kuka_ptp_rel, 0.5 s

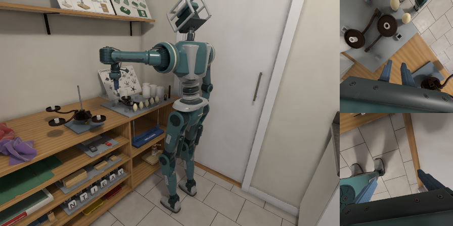R joints 1 27 -83 35 -156 10 60, 83 -329 482, 0 0 -100, 0 -100 0, 110. L joints 93 54 -104 97 -90 78 81, 476 282 1007, 0 0 -100, -62 79 0, 25. Torso joints 499. Base. Camera -727 1040 1421, 60 -69 -41, -74 -67 5

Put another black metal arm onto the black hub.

R: PTP_REL {A1 -0.02, A2 -0.03, A3 0.05, A4 -0.04, A5 -0.07, A6 -0.01, A7 0.02}
L: PTP_REL {A1 -7.52, A2 -20.60, A3 -1.28, A4 -10.64, A5 -3.18, A6 -6.22, A7 -12.87}
